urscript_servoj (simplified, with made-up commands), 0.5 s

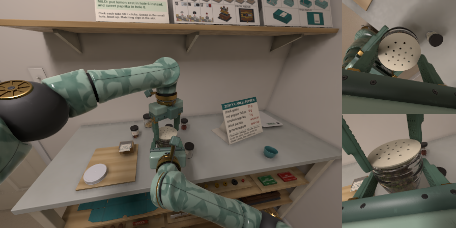R joints 46 12 -61 118 113 106 26, 549 -37 177, 99 -4 -15, -4 -100 -1, 84. L joints 118 -5 -101 54 149 -112 124, 548 -39 225, 0 0 -100, 51 -86 0, 79. Torso joints 301. Base. Camera 171 -11 504, 87 -10 -48, -12 -99 0
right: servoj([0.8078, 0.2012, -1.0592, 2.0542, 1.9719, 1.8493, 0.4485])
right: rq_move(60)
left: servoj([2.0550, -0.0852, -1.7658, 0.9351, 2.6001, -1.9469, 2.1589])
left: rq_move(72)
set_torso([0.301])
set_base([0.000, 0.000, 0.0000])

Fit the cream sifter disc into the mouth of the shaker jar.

right: servoj([0.8076, 0.2012, -1.0593, 2.0552, 1.9703, 1.8493, 0.4482])
right: rq_move(83)
left: servoj([2.0634, -0.0875, -1.7629, 0.9272, 2.6127, -1.9605, 2.1624])
left: rq_move(37)
set_base([0.000, 0.000, -0.0001])
